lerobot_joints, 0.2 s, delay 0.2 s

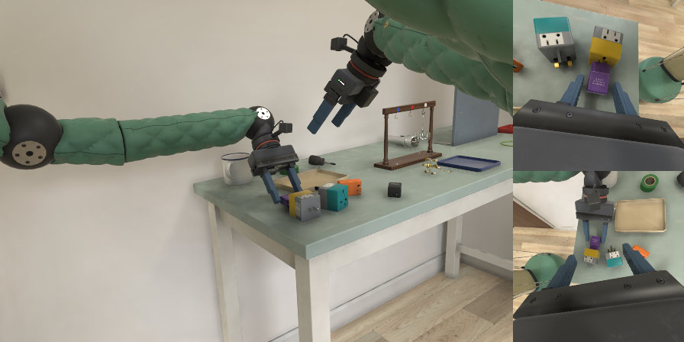R joints 9 56 -7 108 -95 74 -44, 700 -447 997, 30 56 -78, 88 -47 0, 84. L joints 46 -15 -49 47 66 -94 85, 729 -352 830, -51 -42 -75, -63 77 1, 52. Torso joints 819. Camera -61 -489 1100, 94 25 -25, 23 -97 -8
{"right_j1.pos": 9.1, "right_j2.pos": 55.7, "right_j3.pos": -6.6, "right_j4.pos": 108.1, "right_j5.pos": -95.5, "right_j6.pos": 74.2, "right_j7.pos": -43.5, "right_grip.pos": 76, "left_j1.pos": 46.5, "left_j2.pos": -14.5, "left_j3.pos": -48.6, "left_j4.pos": 47.3, "left_j5.pos": 66.4, "left_j6.pos": -93.5, "left_j7.pos": 85.3, "left_grip.pos": 47, "t1.pos": 818.9}

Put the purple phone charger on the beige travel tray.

{"right_j1.pos": 9.2, "right_j2.pos": 55.7, "right_j3.pos": -6.7, "right_j4.pos": 108.0, "right_j5.pos": -95.5, "right_j6.pos": 74.2, "right_j7.pos": -43.5, "right_grip.pos": 76, "left_j1.pos": 46.4, "left_j2.pos": -14.5, "left_j3.pos": -48.6, "left_j4.pos": 47.5, "left_j5.pos": 66.4, "left_j6.pos": -93.6, "left_j7.pos": 85.4, "left_grip.pos": 11, "t1.pos": 818.9}
